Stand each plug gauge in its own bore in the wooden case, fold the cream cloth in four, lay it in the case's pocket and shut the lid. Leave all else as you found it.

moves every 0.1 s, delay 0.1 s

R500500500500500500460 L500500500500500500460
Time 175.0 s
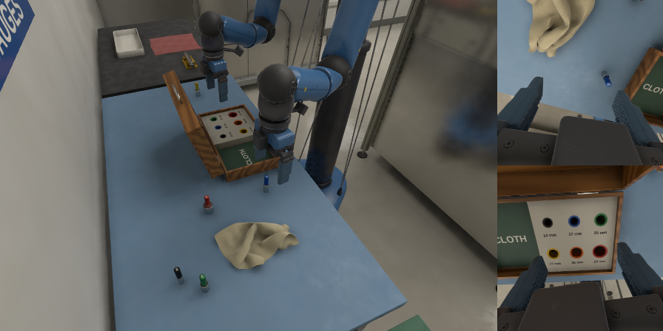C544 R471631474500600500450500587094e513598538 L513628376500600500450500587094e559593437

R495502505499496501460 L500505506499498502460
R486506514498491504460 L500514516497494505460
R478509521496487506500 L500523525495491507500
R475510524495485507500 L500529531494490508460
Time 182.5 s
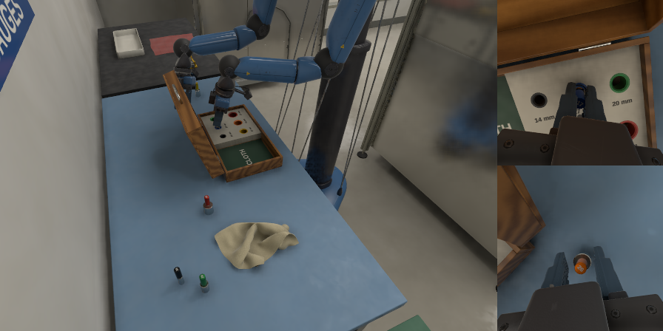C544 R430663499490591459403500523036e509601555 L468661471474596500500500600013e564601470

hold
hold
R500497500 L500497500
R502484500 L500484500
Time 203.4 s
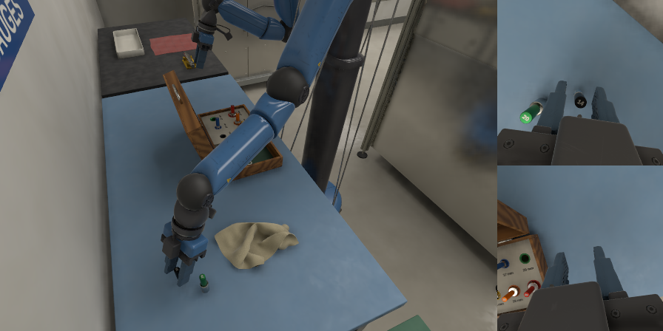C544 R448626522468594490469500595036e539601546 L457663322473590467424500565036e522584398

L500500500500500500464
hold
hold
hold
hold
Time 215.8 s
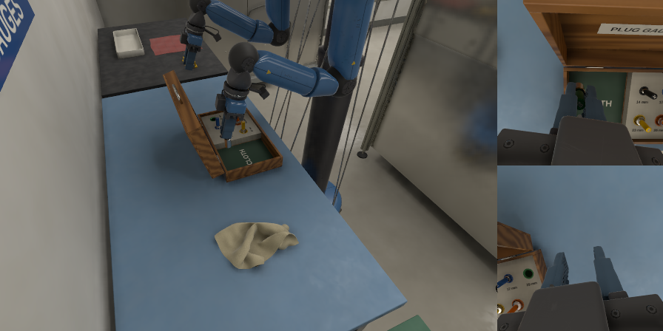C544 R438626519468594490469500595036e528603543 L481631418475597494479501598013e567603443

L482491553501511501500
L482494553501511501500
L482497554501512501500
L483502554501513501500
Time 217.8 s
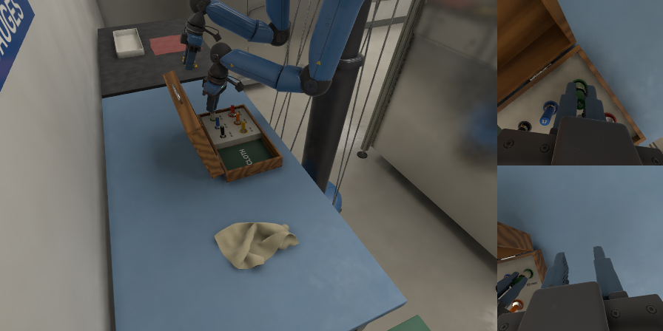C544 R438626519468594490469500595036e528603543 L462655485476596511542500591013e549603445

L500514499
L500508499
hold
hold
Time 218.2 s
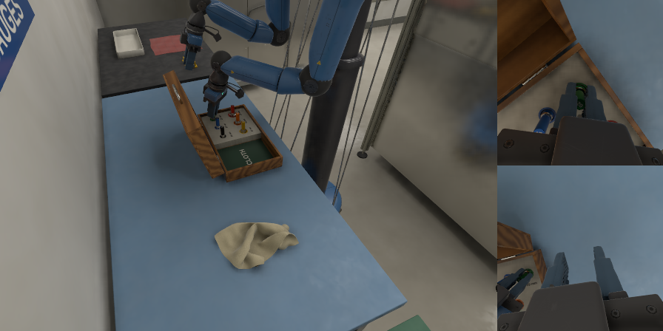C544 R438626519468594490469500595036e528603543 L462661485476596511542500591013e549603445

L500500500500500500523
hold
hold
hold
hold
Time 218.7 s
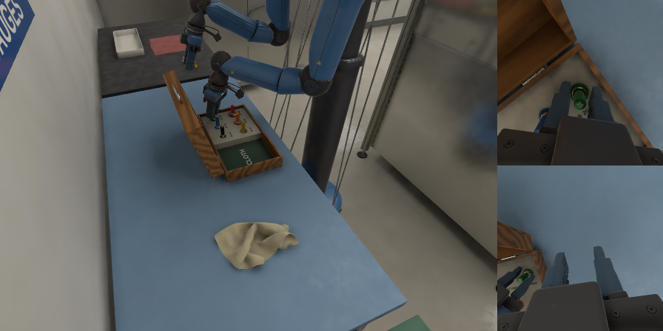C544 R438626519468594490469500595036e528603543 L462661485476596511542500591034e549603445

hold
L501497500
L501484500
L501472497500499501500
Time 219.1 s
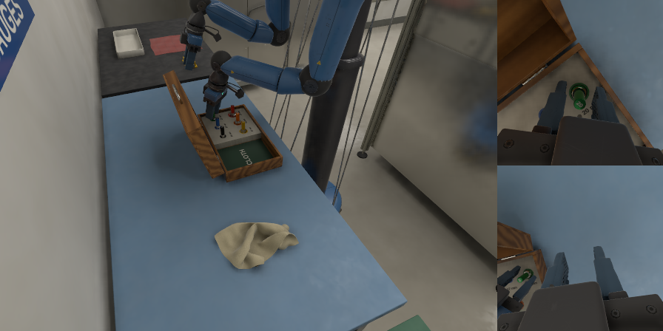C544 R438626519468594490469500595036e528603543 L462660485476596511542500591036e549603445

L504469485500495501500
L508473472500490501500
L511483462501486502500
L513492456501483502500
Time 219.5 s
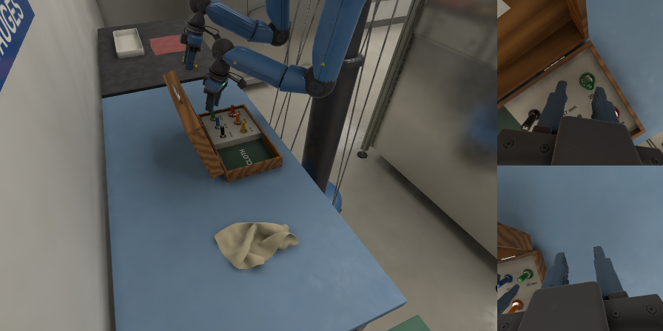C544 R438627519468594489469500595036e528603543 L464648479474596509535500594036e553603443

L514494454500482502500
L513493454500482502500
L513493454500483502500
L513493455499483502500
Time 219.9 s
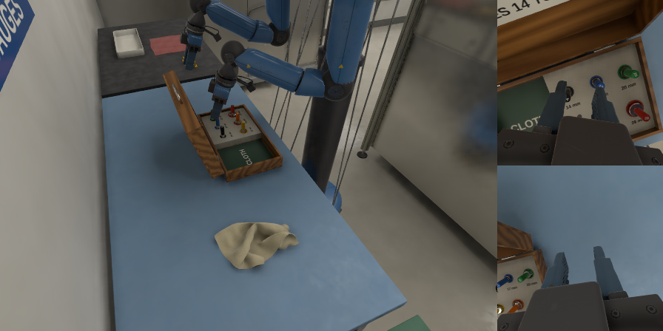C544 R438626519468594490469500595036e528603543 L470644459469595503509500600036e565603439

L511495461499485502500
L509497470499489502500
L505498483499494501500
hold
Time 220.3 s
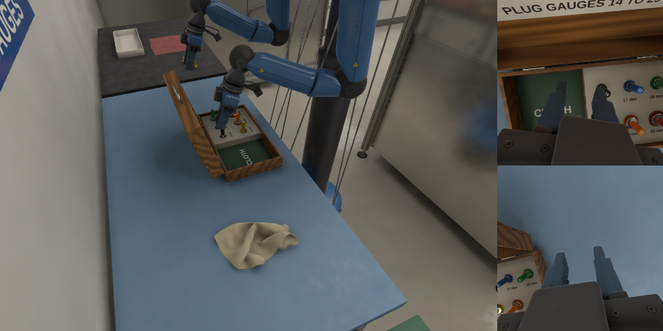C544 R438626519468594490469500595036e528603543 L476642442466594496488500599036e574602440

L500500500500499500500
hold
hold
hold
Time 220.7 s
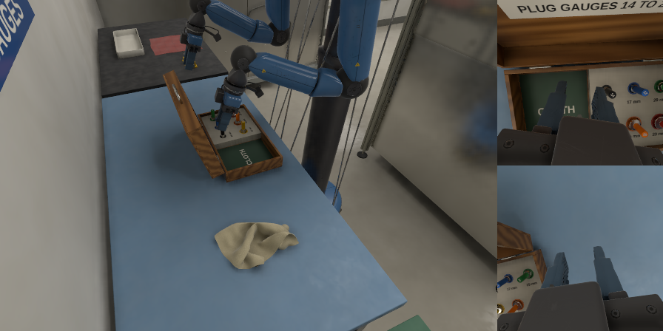C544 R438626519468594490469500595036e528603543 L476642441466594495485500599036e574602440

B499503500
B498509501
B497516503
B497522504
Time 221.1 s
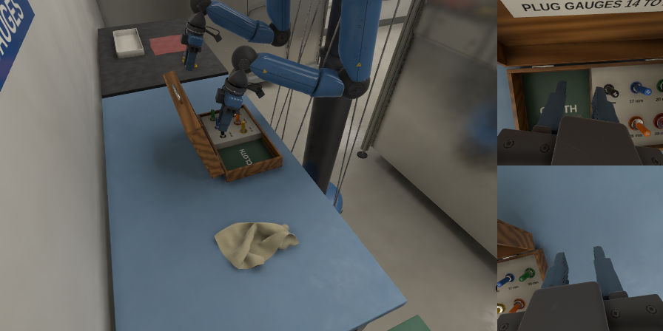C544 R439627517468594489469500595036e529603542 L477642439466594495485500599036e575602439

B496528505
B495533505
B494538506
B493542507
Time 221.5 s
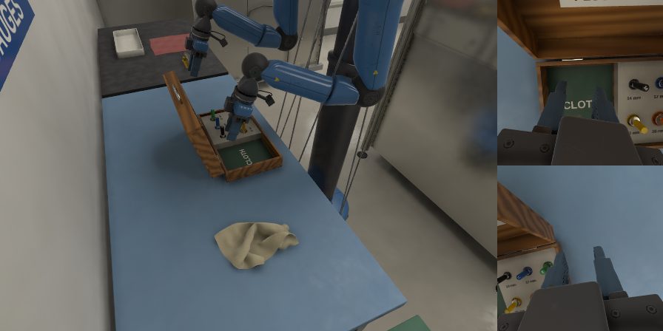C544 R446627503468594489468500595036e535603531 L485642426466594494484500599036e582602429

B492545508
B492548508
B492550508
B491552509
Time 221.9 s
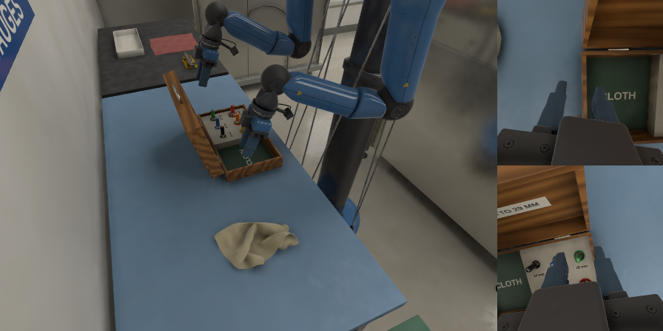C544 R457626483468594488465500594036e545603513 L498642407466594493481500598036e595602412

B491553509
B492552508
B492551508
B491549509
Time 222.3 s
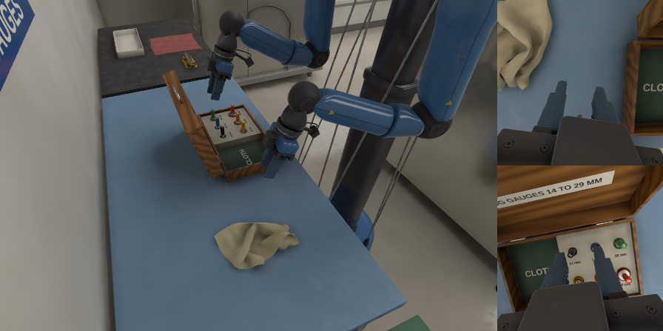C544 R470626460469594487463500593036e557603493 L513642384466594493479500598036e610602393

B492547508
B493543507
B494539507
B494535506
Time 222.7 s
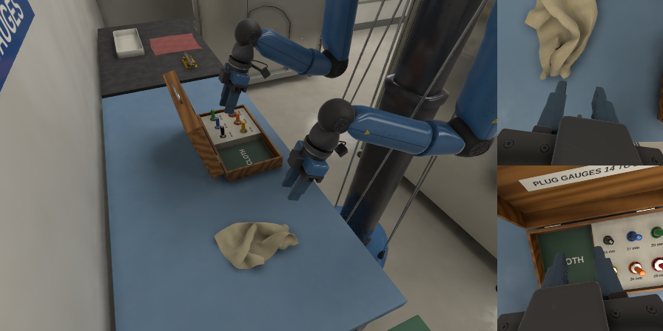C544 R482626440469594487461500592036e568603475 L527642366466594492476500597036e623602376

B495530505
B496524504
B498517503
B498511502
